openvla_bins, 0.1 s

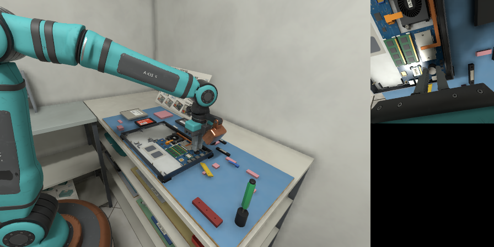R 49 95 683, -5 90 43, 76 -24 60, 19. Camera 431, 5 -90 -43

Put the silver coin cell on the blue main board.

128 130 128 128 128 128 35
